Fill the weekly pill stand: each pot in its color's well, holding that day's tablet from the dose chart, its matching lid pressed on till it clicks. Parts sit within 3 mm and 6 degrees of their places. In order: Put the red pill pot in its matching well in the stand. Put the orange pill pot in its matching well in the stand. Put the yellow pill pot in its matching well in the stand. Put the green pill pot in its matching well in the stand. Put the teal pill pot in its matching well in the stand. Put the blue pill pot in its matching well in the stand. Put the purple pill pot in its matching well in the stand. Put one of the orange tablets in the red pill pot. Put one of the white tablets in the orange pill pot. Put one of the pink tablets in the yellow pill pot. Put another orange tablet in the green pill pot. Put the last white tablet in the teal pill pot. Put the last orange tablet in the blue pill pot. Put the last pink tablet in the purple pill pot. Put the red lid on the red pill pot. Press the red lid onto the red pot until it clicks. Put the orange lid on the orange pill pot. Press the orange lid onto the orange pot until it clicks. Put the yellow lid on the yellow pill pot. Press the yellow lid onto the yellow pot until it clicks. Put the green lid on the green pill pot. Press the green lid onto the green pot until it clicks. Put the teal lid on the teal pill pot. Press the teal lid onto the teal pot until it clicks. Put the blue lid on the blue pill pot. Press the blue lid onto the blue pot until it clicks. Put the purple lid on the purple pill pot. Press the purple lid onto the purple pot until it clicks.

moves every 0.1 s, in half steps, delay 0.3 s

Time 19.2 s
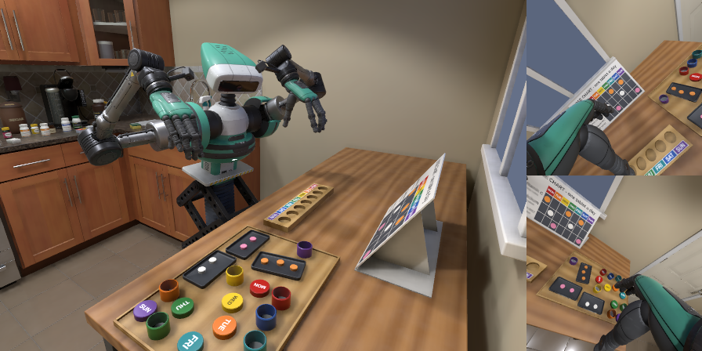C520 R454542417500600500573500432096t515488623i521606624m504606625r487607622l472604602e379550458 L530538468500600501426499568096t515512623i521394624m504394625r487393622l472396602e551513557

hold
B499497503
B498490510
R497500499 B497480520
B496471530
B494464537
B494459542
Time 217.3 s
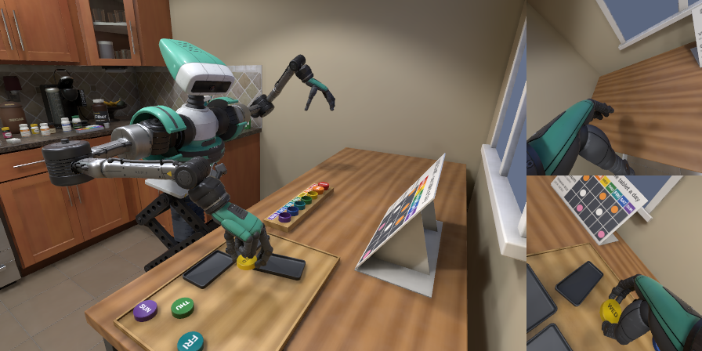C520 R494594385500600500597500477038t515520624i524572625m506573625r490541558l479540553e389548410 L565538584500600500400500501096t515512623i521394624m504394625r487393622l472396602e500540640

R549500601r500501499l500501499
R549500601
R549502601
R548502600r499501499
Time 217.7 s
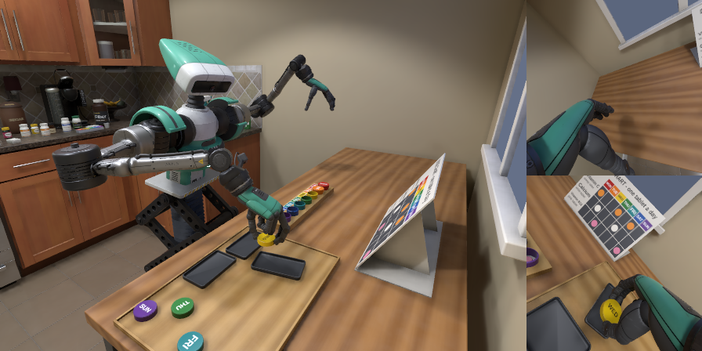C520 R505594407500600500597500477037t515520624i523572625m506573625r490542557l478541551e397550408 L565538584500600500400500501096t515512623i521394624m504394625r487393622l472396602e501541640

R548504600
R548504602
R549504601e591504514
R549504601t500513498i500495499e597502522
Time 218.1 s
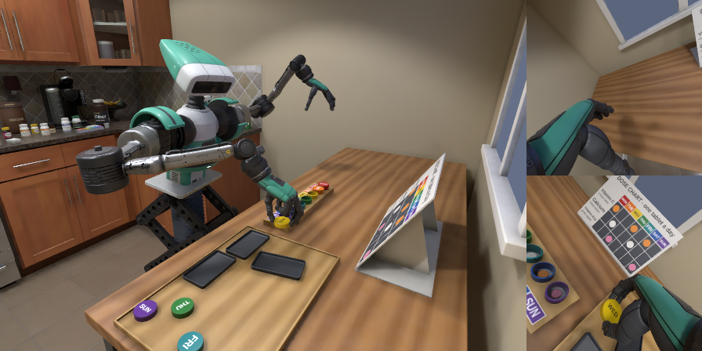C520 R516594428500600500597500477037t515520624i523572625m506573625r490542556l478542551e412551406 L565538584500600500400500501096t515512623i521394624m504394625r487393622l472396602e501541639

R549506601t500511498i500496499m500493498e596504529
R548506602502502499500t499510498m500494498e597506538
R548506602e595506546
R548506600e590506552
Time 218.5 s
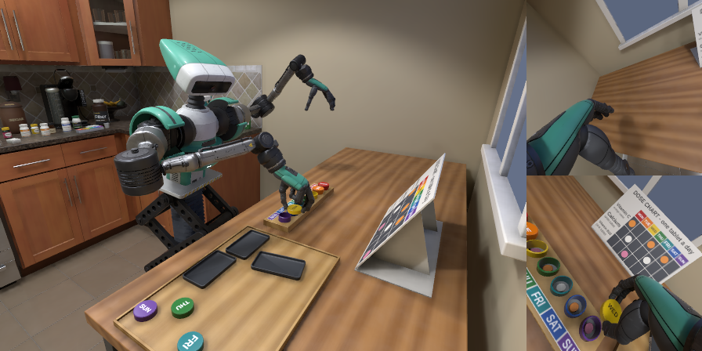C520 R527595450499600500597501477038t515520624i524572625m506573625r489543556l478542551e432553409 L565538584500600500400500501096t515512623i521394624m504394625r487393622l472396602e501541639

R547506598i500497500e584504558
R544506593e576502561
R534504573t501512498m500493498
R523502552t501513498i499495499m500492498
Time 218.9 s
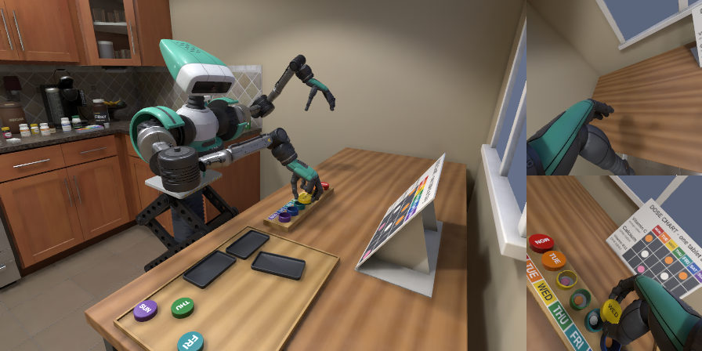C520 R538597473499600500597501476038t514520624i524572625m506573625r489543556l478542551e453554418 L565538584500600500400500501096t515512623i521394624m504394625r487393622l472396602e501541639

R510500524t502514498
R501500506
hold
hold
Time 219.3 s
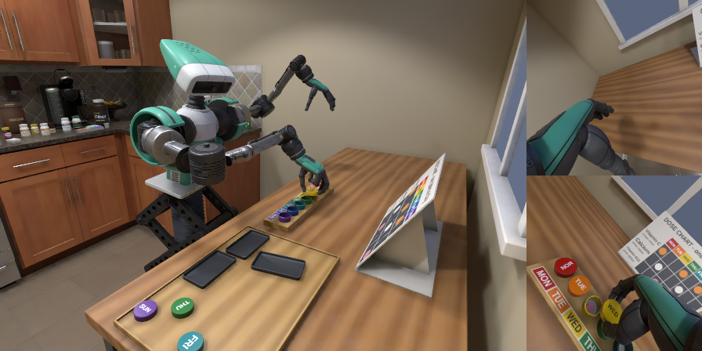C520 R546598489500600500597500476038t514520624i524572625m506574625r489543556l478542551e466555429 L565538584500600500400500501096t515512623i521394624m504394625r487393622l472396602e501541639

hold
Rt500510498i500496499m500494498
hold
hold
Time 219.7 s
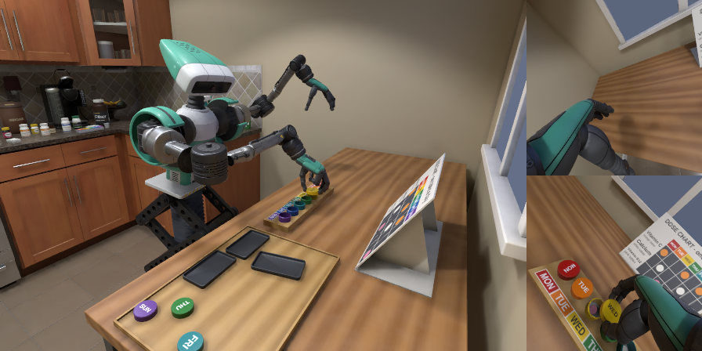C520 R546598490500600500597500477038t515520624i524572625m506573625r489543556l478542551e466555430 L565538584500600500400500501096t515512623i521394624m504394625r487393622l472396602e501541639

R502504522i499497500
R508510542
R507514533
R500512512
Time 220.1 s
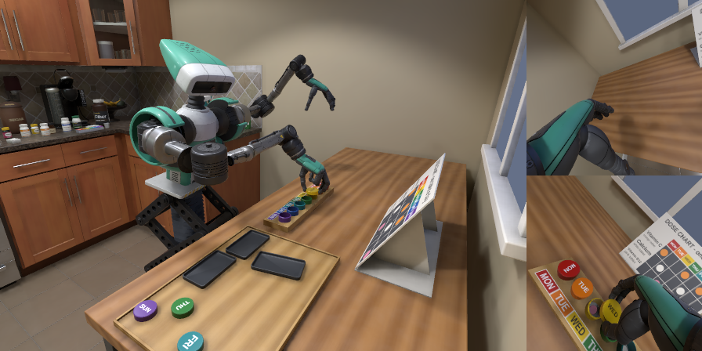C520 R546598490500600500597500476038t515520624i524572625m506573625r489543556l478542551e466555430 L565538584500600500400500501096t515512623i521394624m504394625r487393622l472396602e501541639

R498508501
R499508498
R499508498
R500506500t500508499m500495499
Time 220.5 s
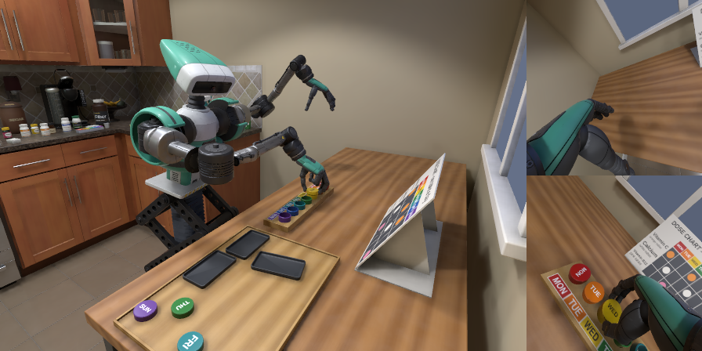C520 R547601496500600500597500477038t515520624i524573626m506574625r489543556l478542551e469556434 L565538584500600500400500501096t515512623i521394624m504394625r487393622l472396602e501541639

Rt500503500i500499500m500498500
Rt500499500i500501500m500501500
Rt500499500i500502500m500501500
Rt500498500i500502500m500502500
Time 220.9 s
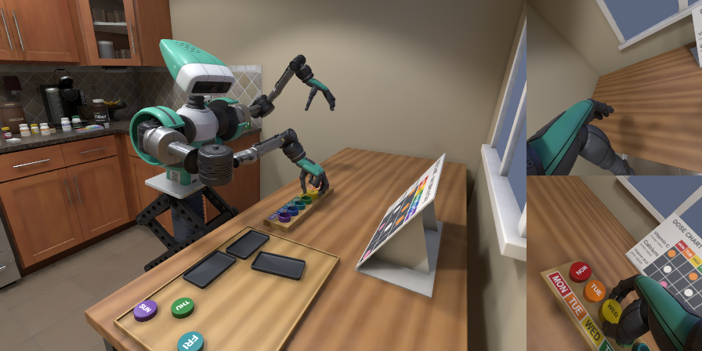C520 R547603496500600500597500477038t515520624i524572626m506574625r489543556l478542551e469557434 L565538584500600500400500501096t515512623i521394624m504394625r487393622l472396602e501541639

Rt500498500i500503500m500502500
Rt500497500i500503500m500504500
Ri500504500m500502500r500499502l500499501
Ri500502500r500498506l501498505
